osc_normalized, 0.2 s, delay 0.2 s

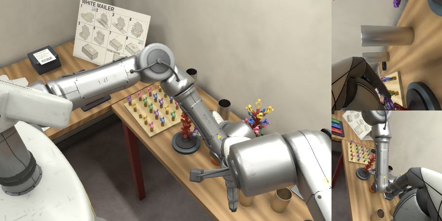R 388 -198 389, 0 0 -100, 71 70 0, 104, tips 9 -10 133, 25 112 135, 7 113 135, -11 113 131. L 622 128 87, -43 65 -63, -81 -58 -4, 9, tips 16 -33 134, 17 -67 135, 7 -48 70, -11 -45 63. Base. Camera 69 -405 960, 43 56 -71, 77 -64 -3

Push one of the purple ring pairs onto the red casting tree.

[0.000, 0.000, 0.000, 0.000, 0.000, 0.000, -1.00, 0.000, 0.000, 0.000, 0.000, 0.000, 0.000, 0.000, 0.000, 0.000, 0.000, 0.000, 0.000, -0.006, 0.005, -0.009, 0.008, 0.006, -0.001, 1.00, 0.000, 0.000, 0.000, 0.000, 0.000, 0.000, 0.000, 0.000, 0.000, 0.000, 0.000, 0.000, 0.000, 0.000, 0.000]
